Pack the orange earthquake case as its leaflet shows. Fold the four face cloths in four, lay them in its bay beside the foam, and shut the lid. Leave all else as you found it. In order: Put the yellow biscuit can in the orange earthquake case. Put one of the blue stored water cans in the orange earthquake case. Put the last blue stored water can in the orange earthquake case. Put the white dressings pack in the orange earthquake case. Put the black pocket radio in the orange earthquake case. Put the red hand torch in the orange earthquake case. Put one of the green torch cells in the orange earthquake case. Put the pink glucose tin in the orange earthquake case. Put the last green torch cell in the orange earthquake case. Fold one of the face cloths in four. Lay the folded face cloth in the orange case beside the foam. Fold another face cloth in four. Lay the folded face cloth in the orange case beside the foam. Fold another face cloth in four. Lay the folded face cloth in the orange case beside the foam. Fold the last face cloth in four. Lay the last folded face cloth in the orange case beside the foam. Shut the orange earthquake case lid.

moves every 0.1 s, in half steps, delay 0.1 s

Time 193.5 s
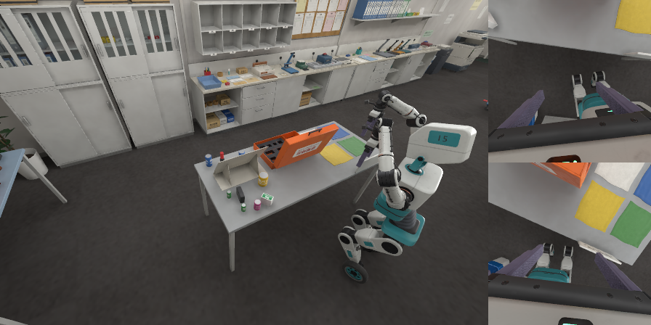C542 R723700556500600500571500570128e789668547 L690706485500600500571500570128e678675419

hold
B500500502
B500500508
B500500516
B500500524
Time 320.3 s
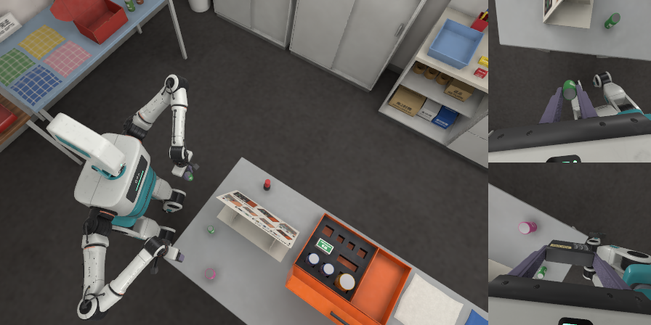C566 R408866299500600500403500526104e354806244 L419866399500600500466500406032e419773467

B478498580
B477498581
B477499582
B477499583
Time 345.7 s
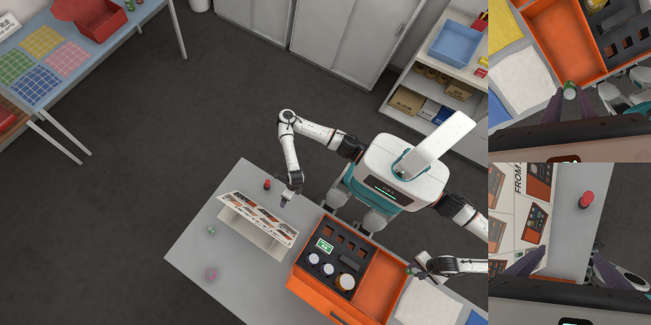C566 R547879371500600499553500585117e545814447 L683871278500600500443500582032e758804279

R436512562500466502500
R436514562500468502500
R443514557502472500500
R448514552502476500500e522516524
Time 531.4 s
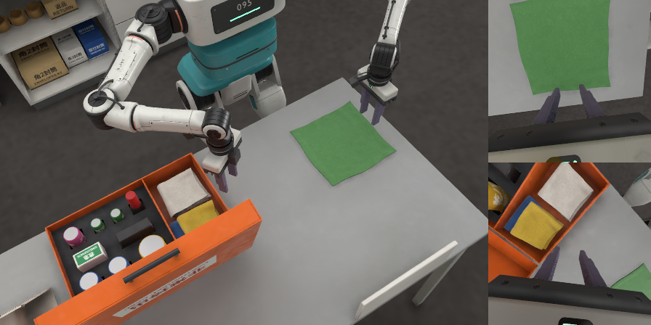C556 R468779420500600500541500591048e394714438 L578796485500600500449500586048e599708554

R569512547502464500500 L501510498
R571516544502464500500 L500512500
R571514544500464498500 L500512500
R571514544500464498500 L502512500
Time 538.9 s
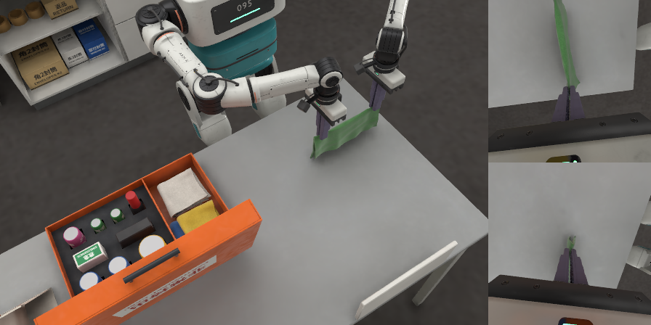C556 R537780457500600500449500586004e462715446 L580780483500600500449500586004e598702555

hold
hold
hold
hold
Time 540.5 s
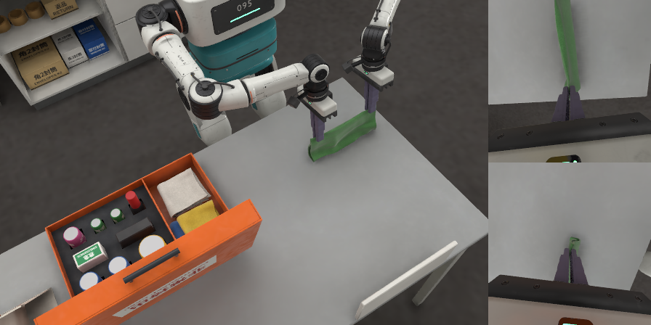C556 R534788461508599486450516585004e459718444 L577788486509599486450516585004e600705563

R481532530490500492500 L483530529488500493500e501510529
R483530529490500492500 L483528529488500493500e501514529
R482528527490500494500 L483528529490500494500e503516530
R483528529491500496500 L483530529491500496500e500514527
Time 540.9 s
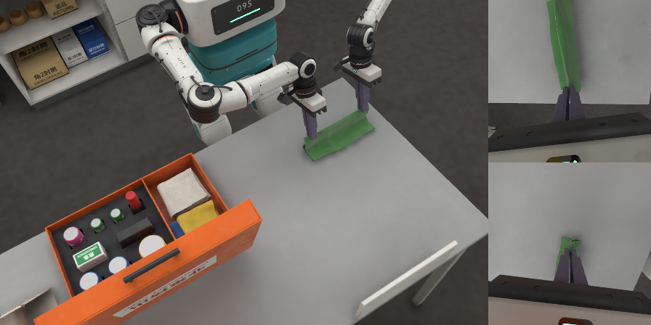C556 R530795467513597478451526583004e457721444 L573795493514597478451526583004e601708569

R483530529490500494500 L483532529493500496500
R483530529490500494500 L483528529492500494500
R481528530491500496500 L481528532492500494500
R481528532493500496500 L483528531491500496500
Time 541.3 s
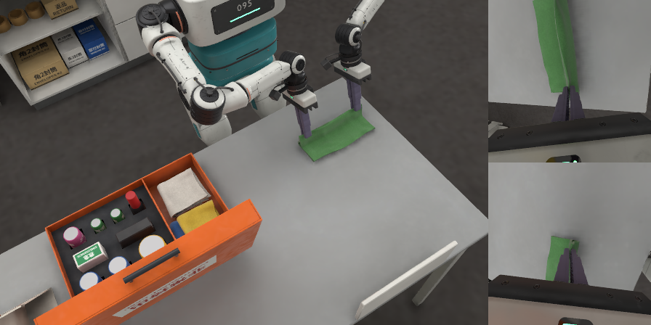C556 R527801474517594471452533581004e458724445 L570801499517594472452533581004e601711574

R484526527493500496500 L484526527491500496500
R485524524493500496500 L485524524493500496500
R488518519495500497500 L488520519495500495500
R491514515495500497500 L491514515
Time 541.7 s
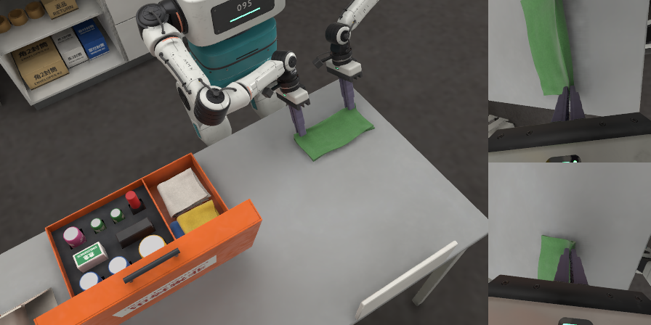C556 R523807480520592467453539579004e460728448 L566807505520592466453539579004e600716579

R494508508
L499502502
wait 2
R500500500500500500530 L500500500500500500530
L499500502
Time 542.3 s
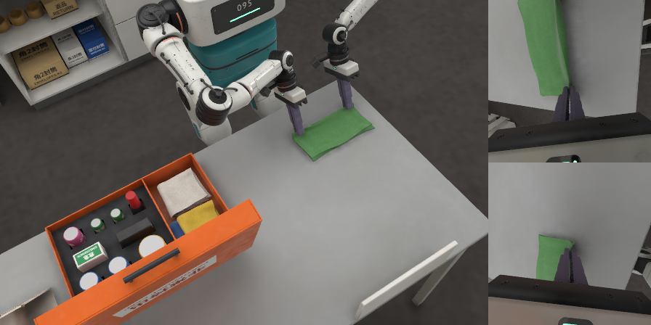C556 R522808481521591465453541579004e461729449 L565808507521592466453540579004e600717579

hold
hold
hold
hold
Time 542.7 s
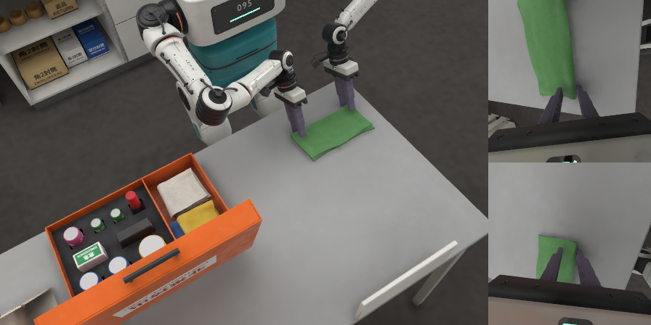C556 R522808481521591465453541579034e461729449 L565808507521592465453540579034e600717579

R499500502502500501500 L499500502
R496498507505500503500 L497498505505500503500
R494498510507500504500 L494496510507500504500
R491496513507500504500 L491496513507500504500
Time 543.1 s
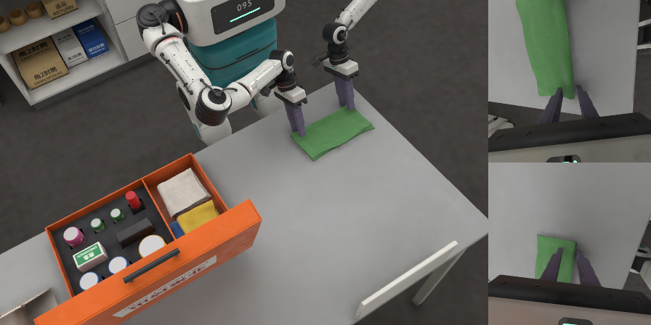C556 R522808482520592467453538580034e461729448 L565808508519593467453538580034e600717579

R491494515508500506500 L491494515508500506500
R490492517510500508500 L493490514510500506500
R491482515514500507500 L491482515514500507500
R493470512517500510500 L491472513517500510500
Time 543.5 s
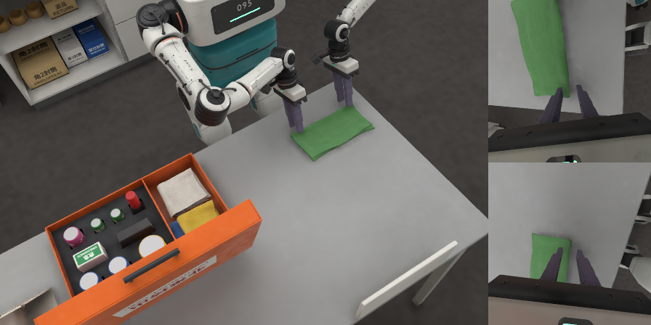C556 R520806486515595474451530582034e460729448 L563806511515595474451530582034e600716580

R496456507519500512500 L496458507519500512500
R499446502522500513500 L500446502522500513500
R504438491522500515500 L504438493524500515500e500460475
R512434481522500515500 L512434481524500515500
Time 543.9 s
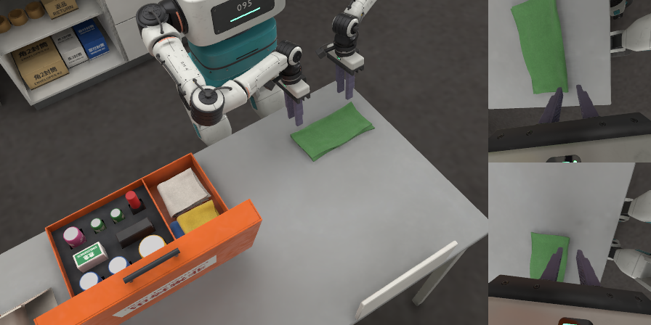C556 R519796487507599489449513585034e458725445 L562796512507599489449513585034e600711579

R512448481519500512500 L510448481519500512500
R506476490 L502476491
L500496498502500501500
hold
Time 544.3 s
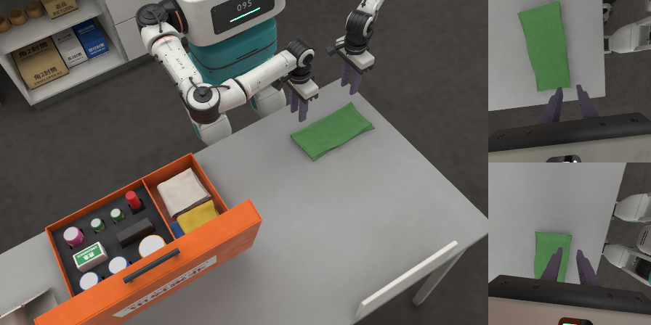C556 R521787484500600501449500586034e457721444 L564787509500600500449500586034e600705573

hold
hold
R506502500500508500526 L505496505
R513502501500518500500 L512492507
R516502500500526500500 L517486510
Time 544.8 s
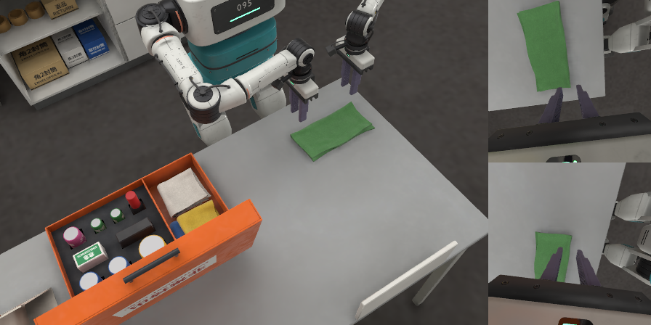C556 R521787484500600500451500587034e457721444 L564787509500600500449500586034e600705574

R521504501500532500500 L522484513
R523504502500534500500 L522482515
R523504502500534500500 L522482515
R523504500500534500500 L522484513
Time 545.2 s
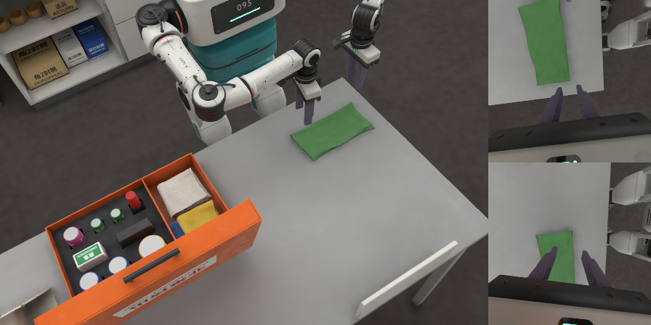C556 R526788484500600500472500596060e460722446 L569784512500600500449500586034e600704579

R523504500500534500500 L524484513
R523504502500536498500 L524482515
R523504502500536498500 L522482515
R523504500500534500500 L522484515
